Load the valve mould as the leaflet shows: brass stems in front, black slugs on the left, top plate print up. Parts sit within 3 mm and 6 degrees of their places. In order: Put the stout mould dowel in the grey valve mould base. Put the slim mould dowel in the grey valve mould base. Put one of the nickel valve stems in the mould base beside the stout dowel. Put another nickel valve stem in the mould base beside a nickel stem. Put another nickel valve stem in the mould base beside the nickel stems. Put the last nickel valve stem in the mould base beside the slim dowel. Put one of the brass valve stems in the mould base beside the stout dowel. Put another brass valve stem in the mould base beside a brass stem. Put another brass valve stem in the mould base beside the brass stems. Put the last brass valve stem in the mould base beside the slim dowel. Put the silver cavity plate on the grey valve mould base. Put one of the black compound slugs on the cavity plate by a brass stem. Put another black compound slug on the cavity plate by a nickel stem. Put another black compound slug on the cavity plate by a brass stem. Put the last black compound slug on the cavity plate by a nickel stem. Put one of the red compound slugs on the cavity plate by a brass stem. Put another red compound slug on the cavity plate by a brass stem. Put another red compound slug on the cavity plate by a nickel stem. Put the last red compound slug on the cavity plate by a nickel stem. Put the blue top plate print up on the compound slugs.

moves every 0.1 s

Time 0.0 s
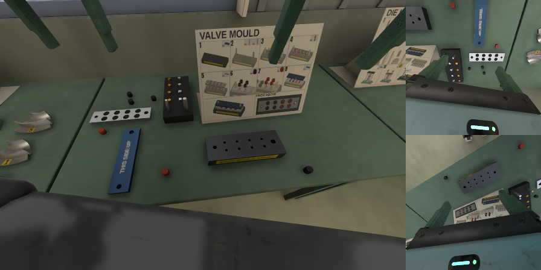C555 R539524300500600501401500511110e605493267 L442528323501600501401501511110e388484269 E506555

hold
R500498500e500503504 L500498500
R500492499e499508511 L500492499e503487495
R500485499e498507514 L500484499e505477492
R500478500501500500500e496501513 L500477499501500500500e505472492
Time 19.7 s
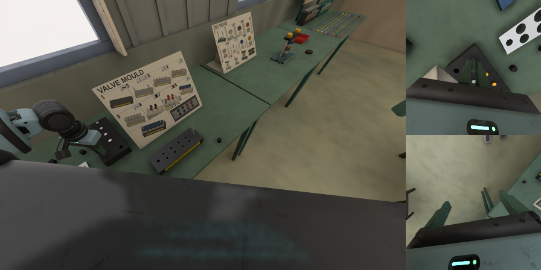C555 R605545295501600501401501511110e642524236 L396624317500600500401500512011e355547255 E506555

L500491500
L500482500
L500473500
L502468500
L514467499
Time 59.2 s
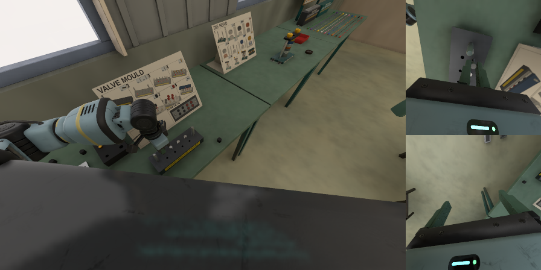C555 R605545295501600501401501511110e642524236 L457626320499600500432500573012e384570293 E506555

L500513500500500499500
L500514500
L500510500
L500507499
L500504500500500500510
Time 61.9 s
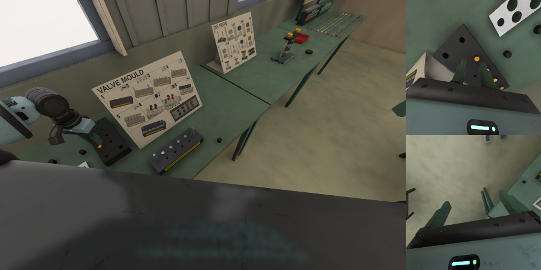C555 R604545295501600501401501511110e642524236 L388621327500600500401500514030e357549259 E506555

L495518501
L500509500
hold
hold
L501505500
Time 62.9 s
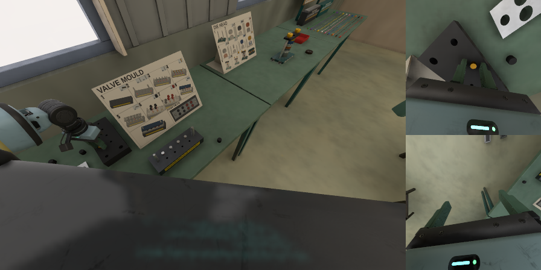C555 R604545295501600501401501511110e642524236 L385632328500600500401500512030e357551260 E506555

hold
L500500500500500500470
hold
hold
hold
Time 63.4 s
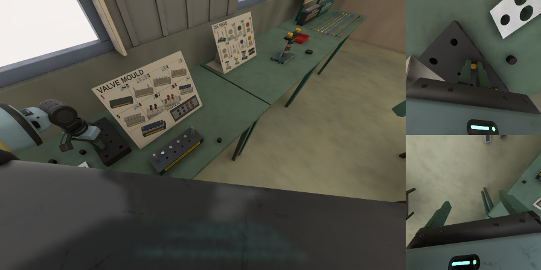C555 R604545295501600501401501511110e642524236 L385632328500600500401500512012e357551260 E506555

hold
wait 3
L500491500
L500482500
L500474500
L503471500
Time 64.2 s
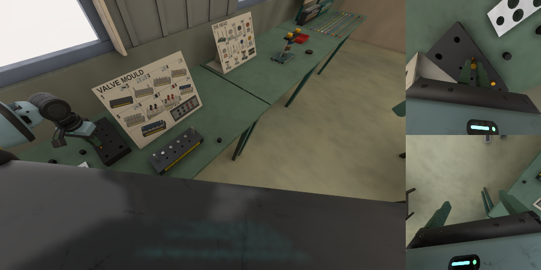C555 R604545295501600501401501511110e642524236 L385625328500600500401500512012e357549259 E506555

L517468501500499500500
L532470503500498500500
L544479504500496500500e507505519
L551489505499495500500e511509527
L554496505499495500500
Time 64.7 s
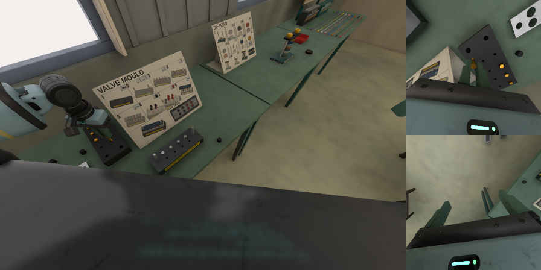C555 R605545295501600501401501511110e642524236 L406612330500600500400500505012e359550266 E506555

L555500504499494500500
L554500505500494500500
L554500505500494499500
L554500505500494499500
L554500505500494499500e530513534
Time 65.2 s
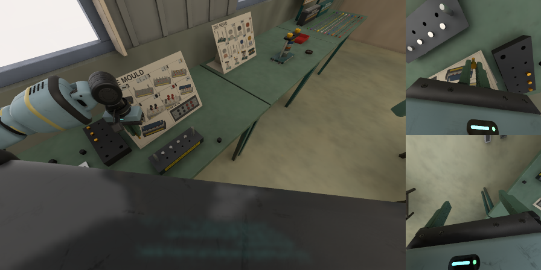C555 R605545295501600501401501511110e642524236 L436612332500600499400500494012e372560284 E506555

L555500504500494500500e533511534
L555500504500494500500
L554499505501494499500
L553501505500494499500
L554503505500494500500
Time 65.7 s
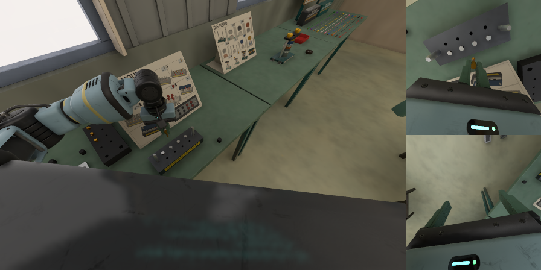C555 R604545295501600501401501511110e642524236 L465612334501600499402501483012e392566301 E506555

L553506504500495500500
L547513503500496499500e540508516
L538520503
L522520502501499500500
L508517501
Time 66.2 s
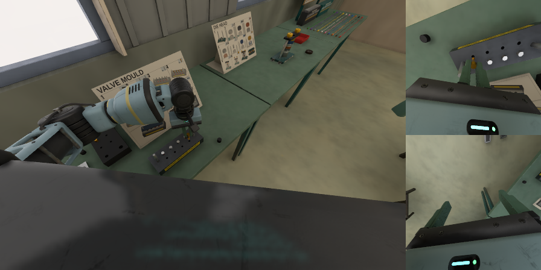C555 R604545295501600501401501511110e642524236 L484619336501600499403501478012e411571308 E506555

L501509500
L500503500500500499500
L500500500
hold
hold
L499502500
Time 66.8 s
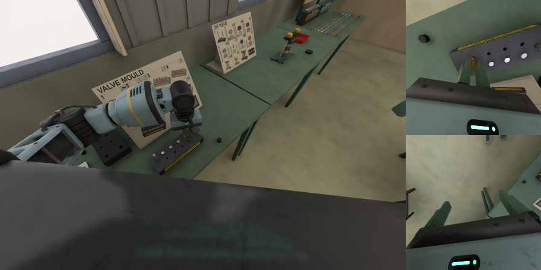C555 R604545295501600501401501511110e642524236 L485622336501600500403501477012e412572308 E506555

L499504500
L499507500
L499509501
hold
L500502500
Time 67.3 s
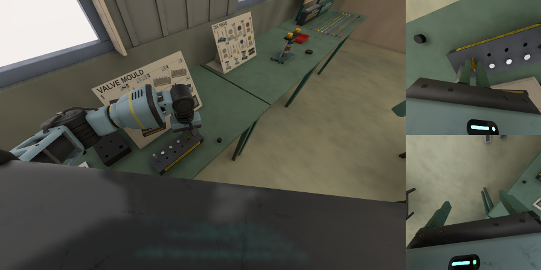C555 R604545295501600501401501511110e642524236 L484625336501600500403501477012e411574307 E506555

hold
hold
L500507500500500501500
L500513500
L500514500
L500511500
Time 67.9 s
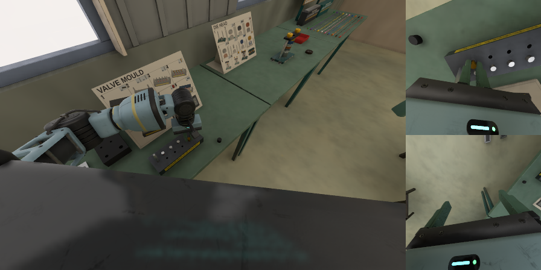C555 R604545295501600501401501511110e642524236 L484629336501600500403500477012e412576307 E506555

L500508500
L500504500500500500510
L501502500500500500509
hold
L500500499
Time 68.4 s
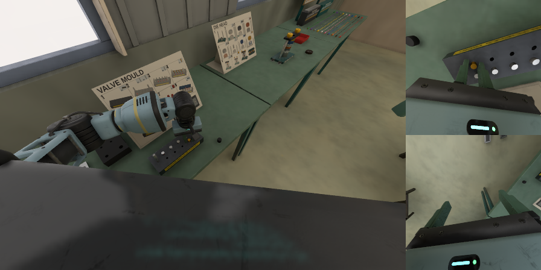C555 R604545295501600501401501511110e642524236 L484632336501600500403500477021e413577306 E506555

hold
hold
hold
L500488500
L496477499
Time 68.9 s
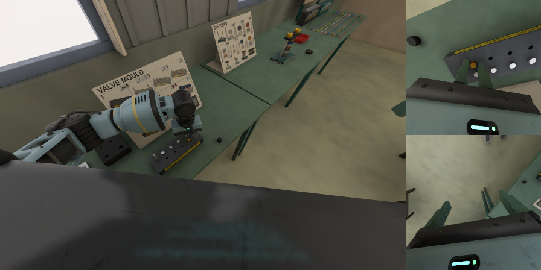C555 R604545295501600501401501511110e642524236 L484628336501600500403501477021e412576306 E506555

L481471495
L464474489500500500503e465484492
L452481486
L447490484500500501505
L446497483499500501500
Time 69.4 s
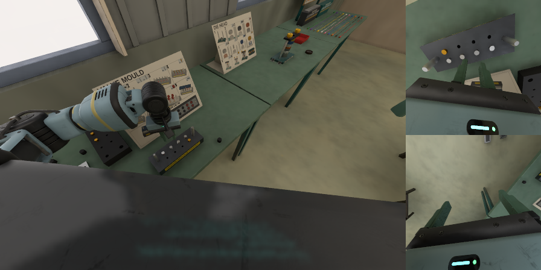C555 R605545295501600501401501511110e642524236 L462618329500600501403500477027e394570300 E506555

L446498484
L446499483
L446499483
L445499484
L445498486500500500503
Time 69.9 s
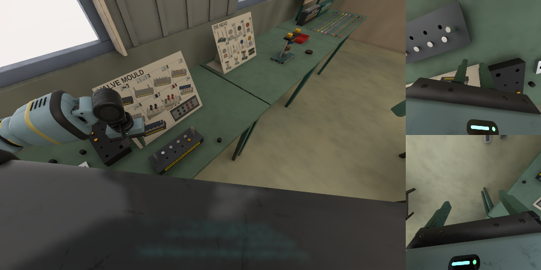C555 R605545295501600501401501511110e642524236 L433618321500600500403500477027e370562280 E506555

L445498488
L444499491
L444499496
L445499501500500501500
L446499510
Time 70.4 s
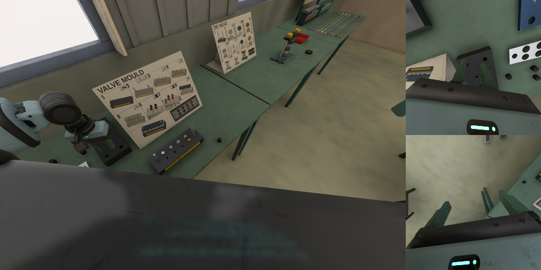C555 R605545295501600501401501511110e642524236 L403617319500600500403500477030e357549259 E506555

L447499519
L452501528
L457504533
L465513533
L472521527e507511519
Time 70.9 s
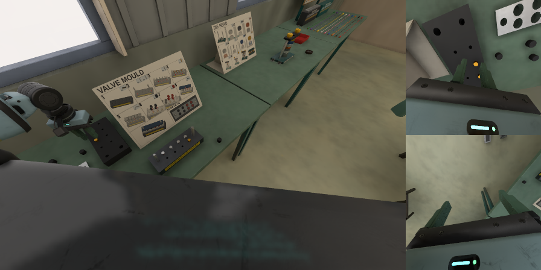C555 R605545295501600501401501511110e642524236 L381619333500600500403500477030e357549260 E506555

L484523516
L495518506
L500510501
L501504500
hold
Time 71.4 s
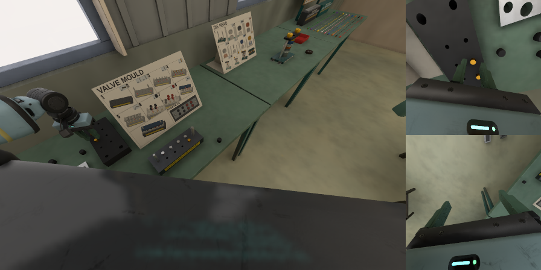C555 R604545295501600501401501511110e642524236 L376627337500600500403500477030e359552264 E506555

hold
L501505500
L501510500
L500512500
L499509500
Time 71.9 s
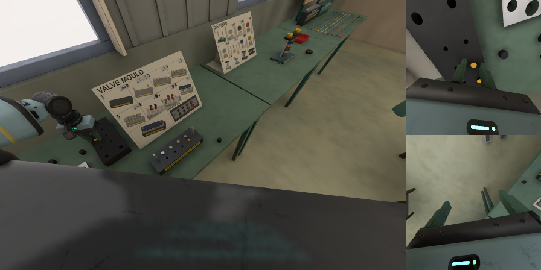C555 R604545295501600501401501511110e642524236 L377631336500600500403500477030e359553264 E506555

L500505500
hold
hold
L500500500499500500470
hold
hold
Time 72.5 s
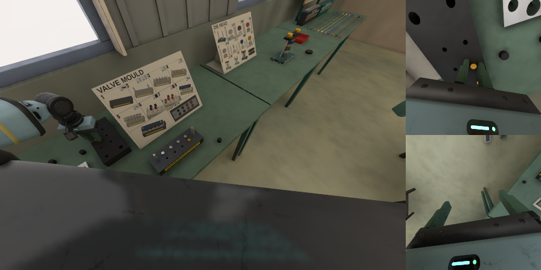C555 R604545295501600501401501511110e642524236 L377632336500600499403500477013e359554265 E506555

hold
hold
hold
L500492500
L500483500
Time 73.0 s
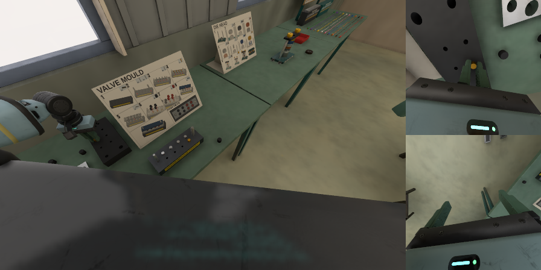C555 R604545295501600501401501511110e642524236 L377629336500600499403499477012e359553265 E506555

L500474500
L500469500
L503459499
L509455496
L523464488
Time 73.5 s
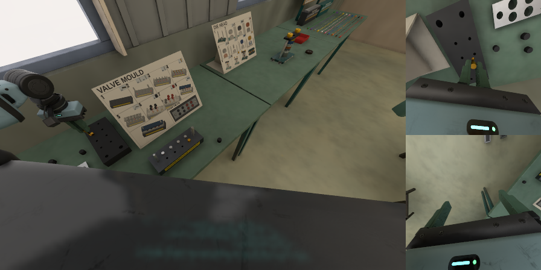C555 R604545295501600501401501511110e642524236 L379609335500600500403500477012e358548262 E506555

L538480480
L546493479
L550500483
L552504488
L553505492500500499500e509510521
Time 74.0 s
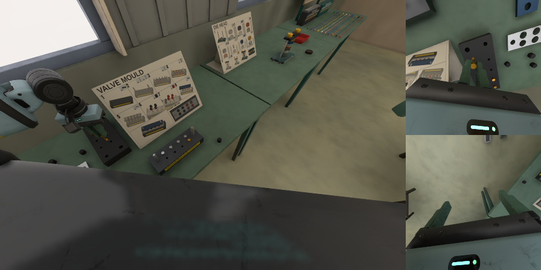C555 R604545295501600501401501511110e642524236 L405607326500600500403499477012e358549263 E506555

L554504496
L554503499
L554504501
L554504502
L554503503
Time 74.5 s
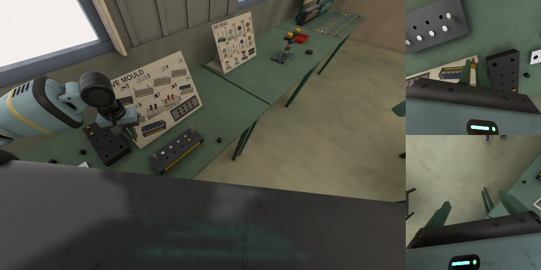C555 R604545295501600501401501511110e642524236 L435609326500600500403500477012e369558281 E506555

L554503503500500499500e533514536
L554504504e536512535
L554504504e540513533
L554506504e542513529
L552509504
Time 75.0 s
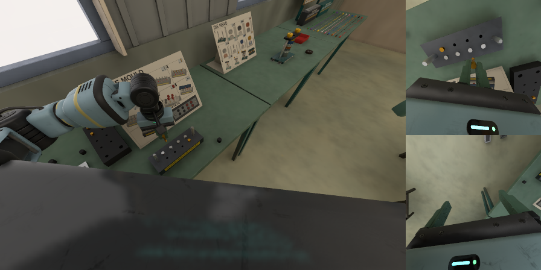C555 R604545295501600501401501511110e642524236 L464612328500600499403500477012e389566299 E506555

L545516503
L536523502
L521522501500500499500
L508516500
L501509500
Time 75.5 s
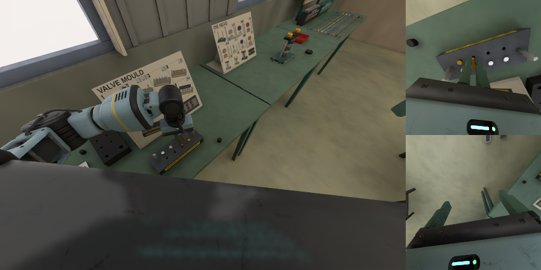C555 R605545295501600501401501511110e642524236 L477621329501600499403501477012e403572305 E506555

hold
hold
hold
L500502500
L499505500
L499508500
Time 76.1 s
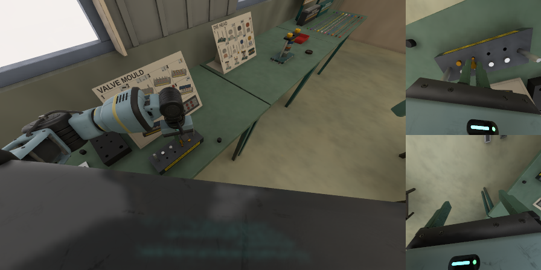C555 R605545295501600501401501511110e642524236 L477623329501600499403501477012e403573304 E506555

L500508500
L500505500
hold
hold
hold
L500507500501500501500
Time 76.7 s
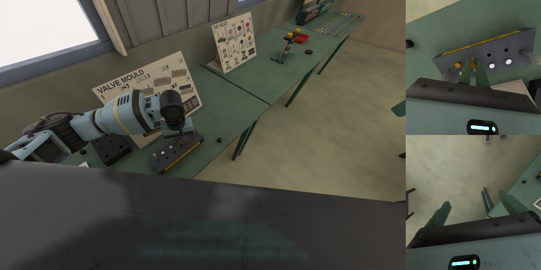C555 R605545295501600501401501511110e642524236 L477625329501600499403501477012e403574304 E506555

L500514500
L501515499501500501500
L500511500
L500507500
L500504500500500500510
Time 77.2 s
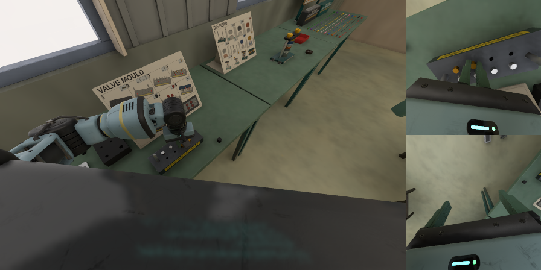C555 R605545295501600501401501511110e642524236 L477631329500600501403500477012e404577303 E506555

L500502500500500500509
hold
hold
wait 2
L500489500
L497479500e496488504
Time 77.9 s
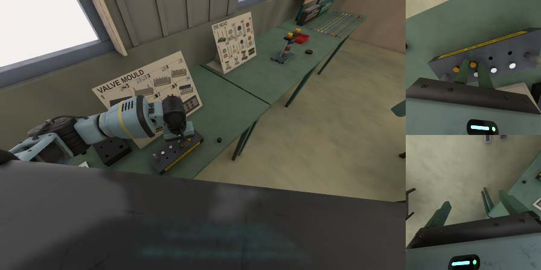C555 R605545295501600501401501511110e642524236 L477630329500600501403500477021e404577303 E506555

L484472498
L468473495500500500503
L456480494
L450489493
L448495492
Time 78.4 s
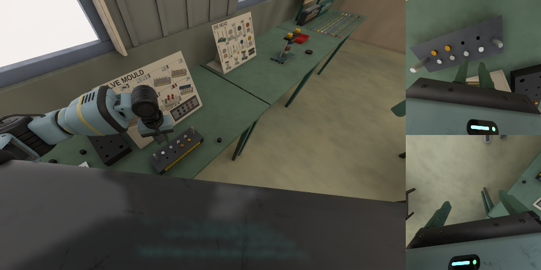C555 R605545295501600501401501511110e642524236 L456618326500600501403500477024e387569297 E506555

L448497492499500500504
L447499493
L448499493
L448499492e468478465
L448499493e472476464
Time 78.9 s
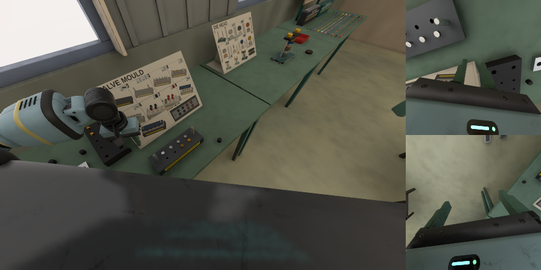C555 R604545295501600501401501511110e642524236 L428617322500600500403500477028e367559277 E506555

L447499495
L447498497
L447500499
L448499503
L448498508
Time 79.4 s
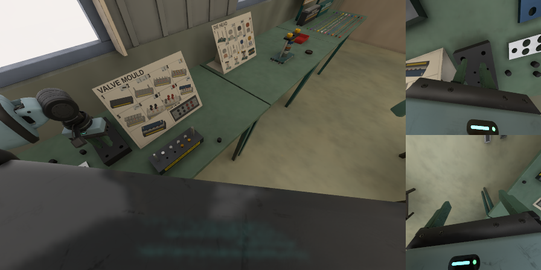C555 R605545295501600501401501511110e642524236 L399617322500600500403501477028e357548260 E506555

L449499513
L453499521
L457499529
L462501535
L467506538
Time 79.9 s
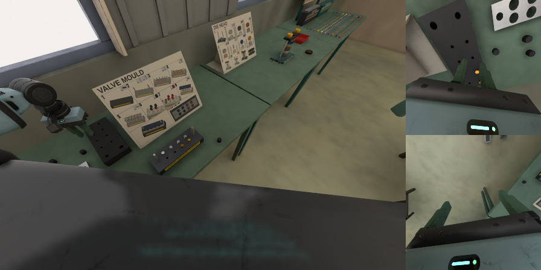C555 R605545295501600501401501511110e642524236 L375617336501600500403501477028e357549260 E506555

L473515534
L479522527500500501500
L488522515
L497517505e504504508
L501510500
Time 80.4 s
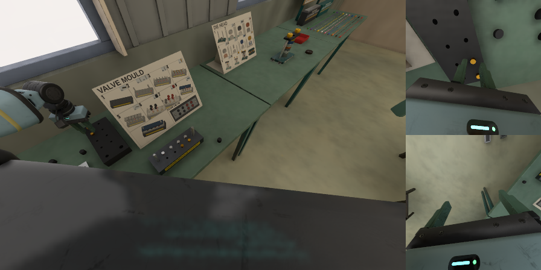C555 R605545295501600501401501511110e642524236 L368627346500600500403500477028e362555270 E506555

L501503501
hold
hold
L500506500
L500511500
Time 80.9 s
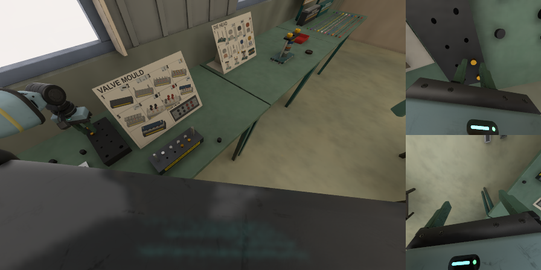C555 R605545295501600501401501511110e642524236 L368629346500600500403500477028e362555271 E506555

L500512500
L500509500
L500506500
hold
hold
